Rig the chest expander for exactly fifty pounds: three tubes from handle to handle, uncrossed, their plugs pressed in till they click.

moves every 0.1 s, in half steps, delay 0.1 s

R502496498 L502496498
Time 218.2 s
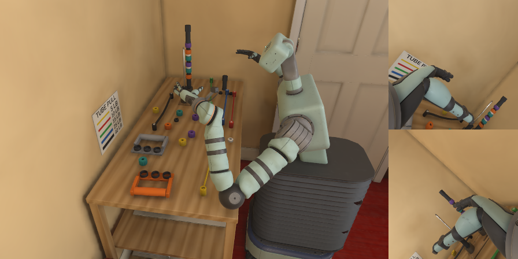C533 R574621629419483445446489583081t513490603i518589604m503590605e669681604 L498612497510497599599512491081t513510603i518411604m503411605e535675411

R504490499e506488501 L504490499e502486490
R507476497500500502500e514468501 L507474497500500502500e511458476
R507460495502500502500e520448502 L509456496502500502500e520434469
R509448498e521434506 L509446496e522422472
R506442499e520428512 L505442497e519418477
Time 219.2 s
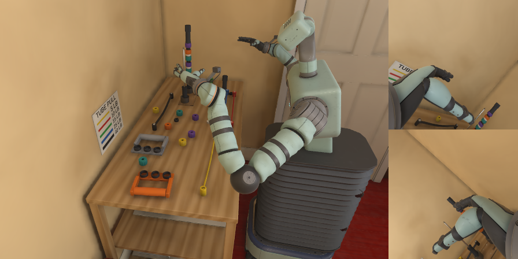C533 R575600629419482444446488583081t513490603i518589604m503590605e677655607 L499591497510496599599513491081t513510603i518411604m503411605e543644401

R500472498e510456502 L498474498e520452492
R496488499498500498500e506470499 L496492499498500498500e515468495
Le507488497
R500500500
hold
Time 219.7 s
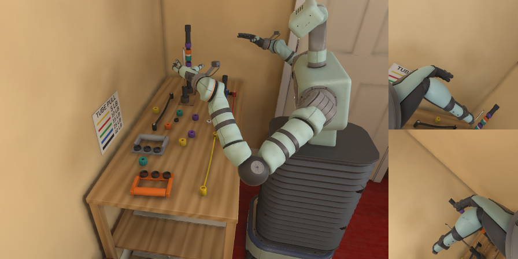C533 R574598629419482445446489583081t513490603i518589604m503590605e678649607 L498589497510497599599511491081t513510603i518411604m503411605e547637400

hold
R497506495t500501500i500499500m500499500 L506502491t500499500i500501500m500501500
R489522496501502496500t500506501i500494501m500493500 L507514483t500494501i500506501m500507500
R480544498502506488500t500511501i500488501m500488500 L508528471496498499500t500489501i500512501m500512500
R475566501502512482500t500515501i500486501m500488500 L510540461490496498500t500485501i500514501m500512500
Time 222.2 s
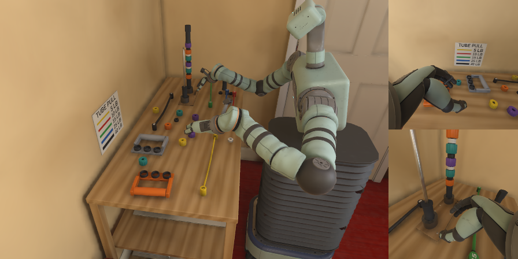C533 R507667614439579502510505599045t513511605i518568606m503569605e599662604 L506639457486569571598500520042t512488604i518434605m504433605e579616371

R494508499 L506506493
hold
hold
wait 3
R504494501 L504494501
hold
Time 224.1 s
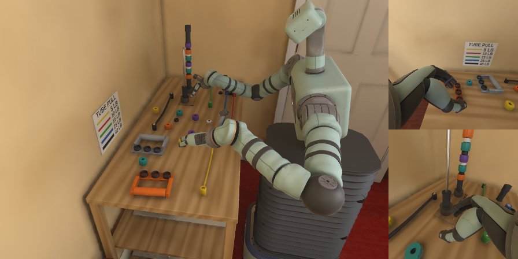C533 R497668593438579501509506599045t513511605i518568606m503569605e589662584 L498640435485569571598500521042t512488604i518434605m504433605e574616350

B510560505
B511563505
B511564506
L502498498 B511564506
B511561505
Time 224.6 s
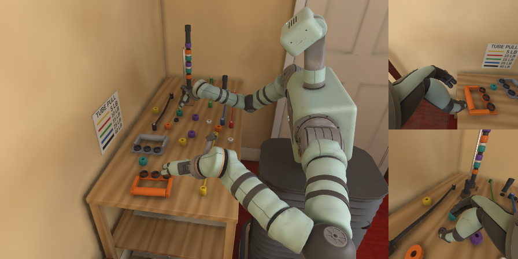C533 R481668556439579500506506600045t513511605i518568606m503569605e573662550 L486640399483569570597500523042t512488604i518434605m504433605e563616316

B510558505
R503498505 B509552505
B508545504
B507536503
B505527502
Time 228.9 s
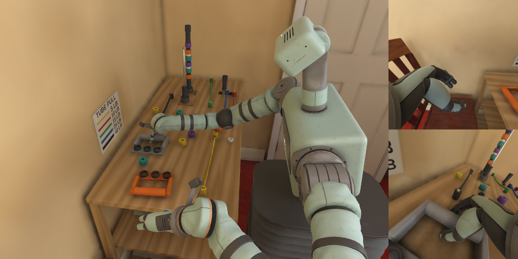C533 R450691521458591507517500599045t513511605i518568606m504569605e539654505 L478644363481573565596500528042t512488604i518434605m504433605e557616284

Ri500495500m500495500
Rt500504500i500494500m500495500
Rt500504500i500494500m500495500
Rt500504500i500499500m500495500
Rt500504500m500495500
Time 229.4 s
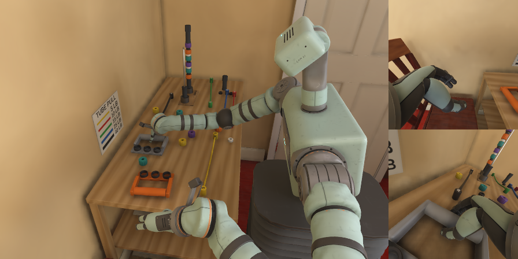C533 R450691521458591507517500599031t513518605i518561606m504561605e539654505 L477644363481573565596500528042t512488604i518434605m504433605e557616284

Rt500505500m500495500
Rt500505500m500495500
Rt501511497i500491498m500496499
Rt502523492i499482495m500492497
Rt503532486i499477492m500488495
Rt503528489i499481494m500490496
Rt502521493i500485496m500493497
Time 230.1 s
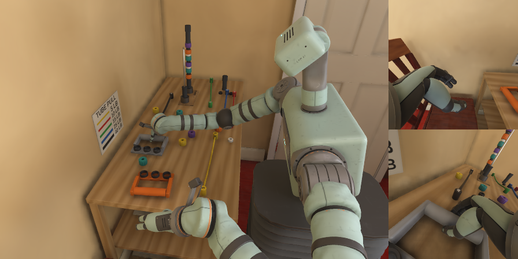C533 R450691521458591507517500599024t513522604i517559605m503558605e539654505 L477644363481573565596500528042t512488604i518434605m504433605e557616284

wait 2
R504486501
R504470501
R502448500
R502430500t503523491m500492497 L504496499
R508418510500496500500t504526490i499483495m500491497e495482515 L505498497
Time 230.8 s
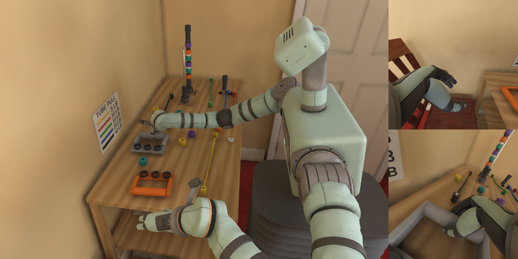C533 R450684521458590507517500599024t512522604i518559605m503558605e538653505 L477644363481573565596500528042t512488604i518434605m504433605e557616284

R512420521498490500500t504529488i499480494m500490497e502482529
R516450532498482500500t505530487i499480493m501489496 L504496499498500500500
R518486540500474500500 L505498497
R520522541500474500500 L505498497
R518550534498478500500 L505498497
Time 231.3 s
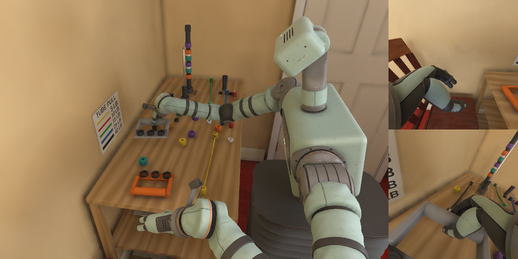C533 R453672529458591500501500600024t512522604i517559605m504558605e545652517 L478645362481574565596500528042t512488604i518434605m504433605e558616284

R512560521500488500500
R507558507500496500500
R502550500e504506499
R502538500e500502498
R504524501
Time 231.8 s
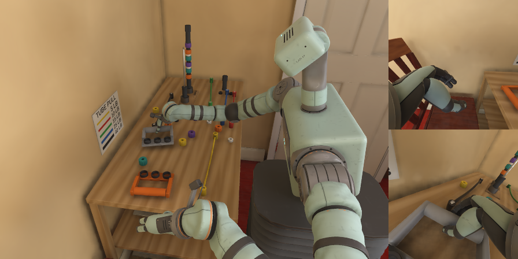C533 R455688532458591497493500600024t512522604i517559605m504557605e550654519 L478645362481574565596500528042t512488604i518434605m504433605e558616284

R504512499
R504504501
hold
hold
Rt503523491i500484495m500492497
Rt501508498i500495499m500497499
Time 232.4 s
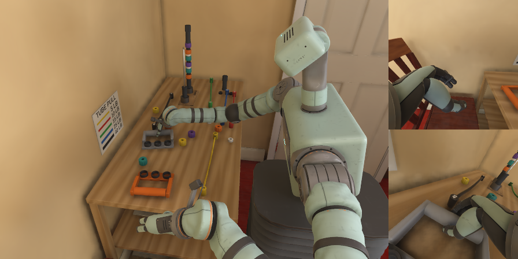C533 R455691532458591497493501600025t513521604i518559605m504558605e550655518 L478645362481574565596500528042t512488604i518434605m504433605e558616284

Rt500499500i500501500m500501500
Rt500499500
Rt500499500i500502500m500502500
Rt500499500i500502500m500502500
Rt500494500i500506500m500506500
R502498500t500492500i500507500m500508500
Rt500494500i500504500m500505500
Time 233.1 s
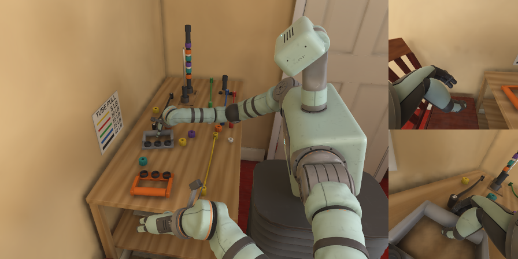C533 R455691532458591497493501600037t512515604i518565605m504564605e550655518 L478645362481574565596500528042t512488604i518434605m504433605e558616284

Ri500501500
Ri500499500
Rm499500500
R502496500i500499500
R502490500t500501500
R502482500
R502468500
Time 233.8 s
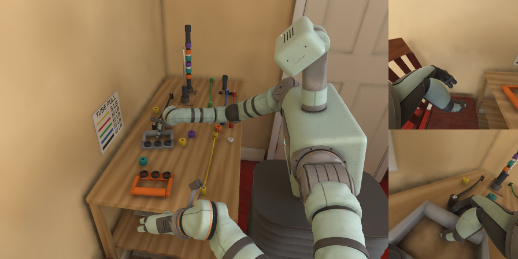C533 R455690532458591497493500600041t512513604i518566605m503566605e550654519 L478645362481574565596500528042t512488604i518434605m504433605e558616284

R502456500
R502452498
R502454500
R502472500
R502488500
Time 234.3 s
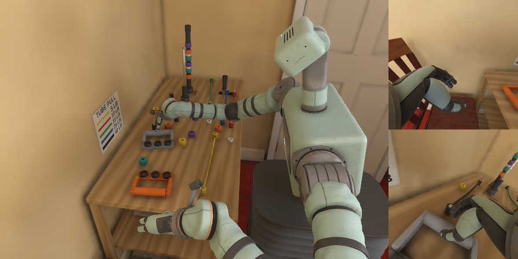C533 R455680532458591497493501600041t512513604i518566605m503566605e549653519 L478645362481574565596500528042t512488604i518434605m504433605e558616284

hold
hold
R504486501t500499500i500501500m500501500 L502504509
R512472500e504492511 L500516518
R538466502500494502500 L493534533500502500500
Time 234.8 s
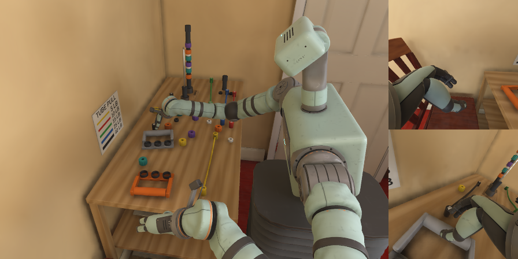C533 R456677532458591497493501600041t512513604i518566605m503566605e550652520 L478646364481574565596500528042t512488604i518434605m504433605e556618285

R566468505499490504500 L488552549498504500500
R588478508497486504500 L493558566498504500500
R600488508497482504500 L503558578498504500500
R604496509497482505500e611504549 L516552585498506502500
R606500509497482505500 L525544589
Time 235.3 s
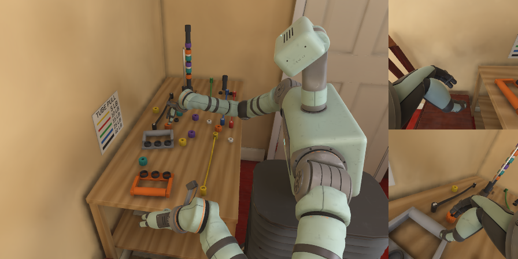C533 R477672533455589490481501598042t512512604i518567605m503567605e574656532 L476662380484575564597500525042t512488604i518434605m504433605e543641296

R607502507497484504500 L534538586500504500500
R603502506498486502500 L540534584500504500500
R591500504498490502500 L539528571
R575498503500494502500 L532522555500502500500
R553498502 L521518537
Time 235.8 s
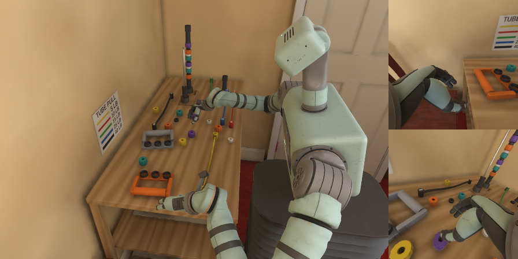C533 R503672535454587483469502595042t512512604i518567605m503567605e604653538 L486672403485575564598501522042t512488604i518434605m504433605e540661313

R533496500 L512512521
R516496499e511490504 L504504509
hold
hold
hold
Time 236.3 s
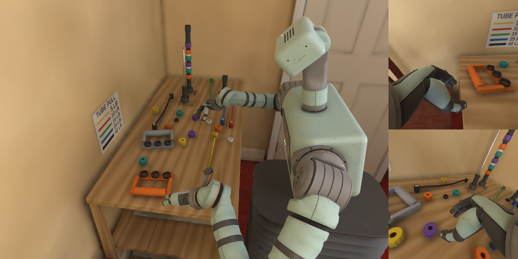C533 R509672535454587483468502595042t512512604i518567605m503567605e608651539 L488675407486575564598501521042t512488604i518434605m504433605e540664316

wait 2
L501498496
R500498498
L501498496
hold
L502498498
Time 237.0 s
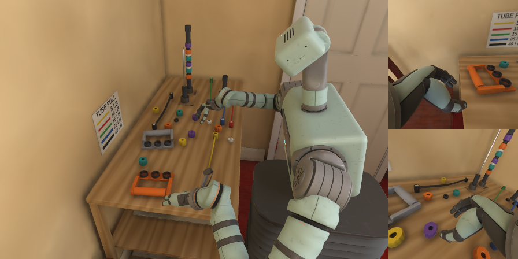C533 R509673535454587483468502595042t512512604i518567605m503567605e608651538 L488675407486575565598501521042t512488604i518434605m504433605e540663315

hold
B500498500
B500492500
B500483500
B500473500
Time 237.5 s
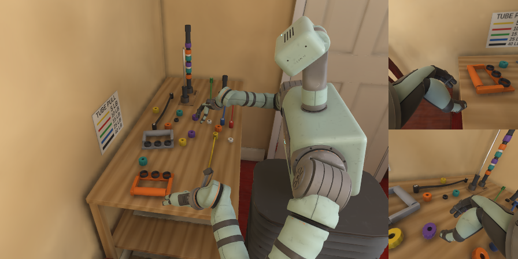C533 R510672538454587483468501595042t512512604i518567605m503567605e609651542 L488675410486575565598500521042t512488604i518434605m504433605e541663319

B500465500
B501457500
B501450500
B500445500
B500440500
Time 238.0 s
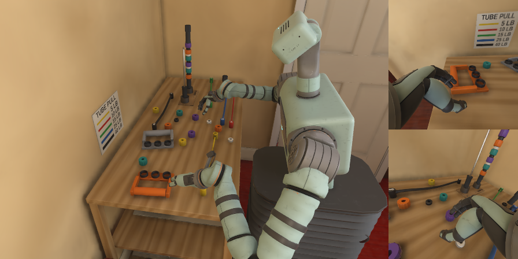C533 R514672563454587483468502595042t512512604i518567605m503567605e613651567 L492675435486575565598500521042t512488604i518434605m504433605e545663344

B501436500
B501434500
B500433500
B500433500
B500434500
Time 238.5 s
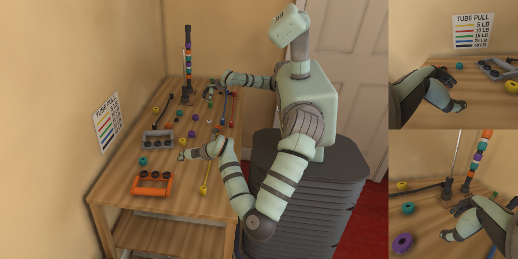C533 R520673600454587483468502595042t512512604i518567605m503567605e619651603 L499675472486575564598501521042t512488604i518434605m504433605e551663380

B500437500
B501441500
B501447500
B500453500
B500459500
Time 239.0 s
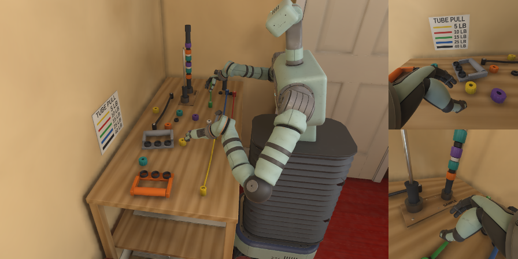C533 R525673631454587483468502595042t512512604i518567605m503567605e624651634 L504675503486575564598501521042t512488604i518434605m504433605e556663411

B500467500
B500476500
B500485500
B500493500
hold
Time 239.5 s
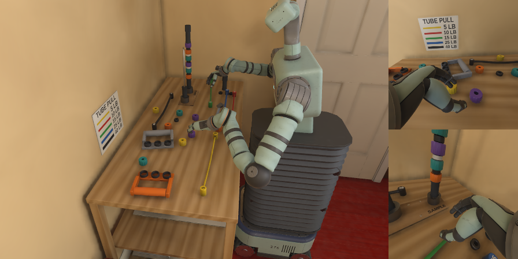C533 R527673643454587483468502595042t512512604i518567605m503567605e626651646 L506675515486575564598501521042t512488604i518434605m504433605e558663423

hold
hold
hold
R515498505 L510498502502500502500
R531498506500496502500 L518500504505500505500
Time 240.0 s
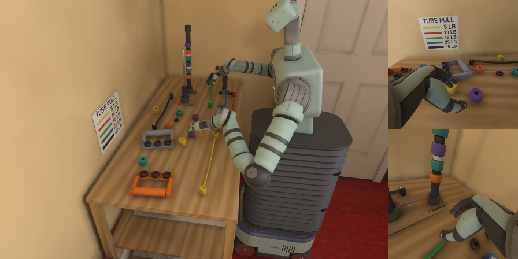C533 R528673643454587483468502595042t512512604i518567605m503567605e628651646 L507675515485575565598501521042t512488604i518434605m504433605e559664423

R557498510499490504500 L525506515512504511500
R577500511499484504500 L534508531517508516500
R580502510497480504500 L546508554515510515500
R572504506497480505500 L556506575508512512500e516540550
R566504505499482506500 L561504584501514506500e504538562
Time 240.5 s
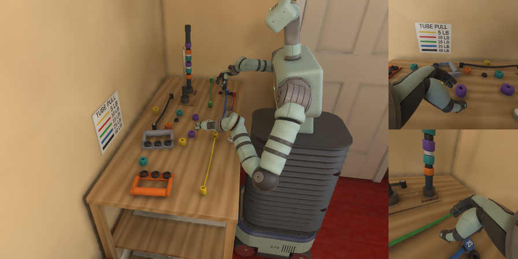C533 R547674645454585474454502589042t512512604i518567605m503567605e653644640 L517677527482565574598510515042t512488604i518434605m504433605e567672429

R562504506499484504500 L565502582497516504500e505536568
R562504504497484504500 L570498575494516501500e507532569
R564504507497484504500 L576496566490518498500e507526569
R567504511499482506500 L582494549483520493500e510522563
R567506513499482506500 L582494529480520490500e514518554
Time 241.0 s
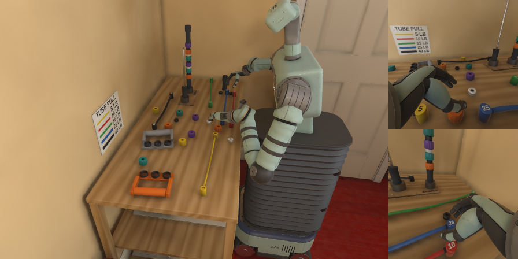C533 R565676648455582465440501580042t512512604i518567605m503567605e671631631 L538677547495572570599510498042t512488604i518434605m504433605e570681448

R554506517499488504500 L567496501480518488500e516512530
R536506515500492502500e515462495 L547498479482514488500
R519508508e505494495 L527502477487510491500
R508510502500498500500e506514491 L514506482491506494500
hold
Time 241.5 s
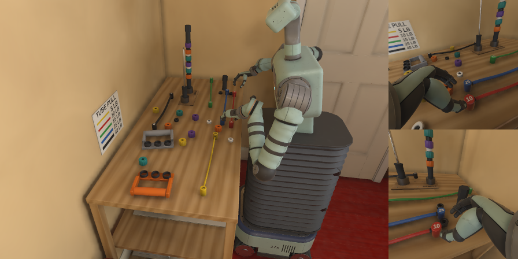C533 R574678651456581462434500575042t512512604i518567605m503567605e676623629 L550678544509581558599500485042t512488604i518434605m504433605e573682451

R500500498 L503500496
hold
hold
R496502491 L501502504
R491508486 L504510513
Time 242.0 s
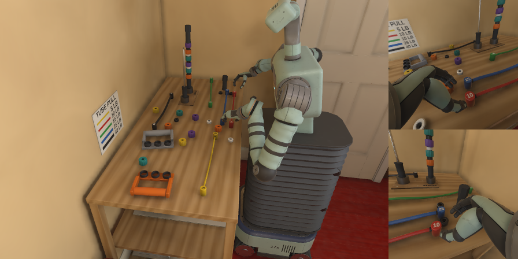C533 R573679650456581461434500575042t512512604i518567605m503567605e676625629 L550679544509581558599500485042t512488604i518434605m504433605e574683451

R486516481 L504518521
R482522478500500502500 L503524525
R484524480 L504526521
R489522484 L503524515
R494516489 L502516509
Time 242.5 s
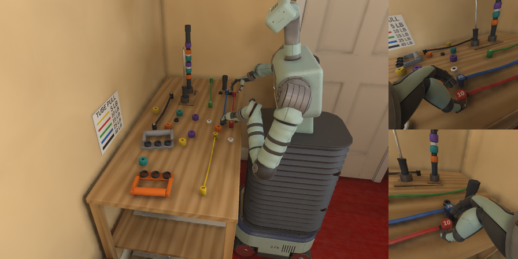C533 R569686646455581461434500576042t512512604i518567605m503567605e674635627 L551686550509581558599500485042t512488604i518434605m504433605e573683454

R497508493 L503510505
R499502496 L502504500
hold
hold
Rt500503500i500497500m500498500 Lt500497500i500503500m500503500
Rt500505500i500495500m500496500 Lt500495500i500505500m500505500
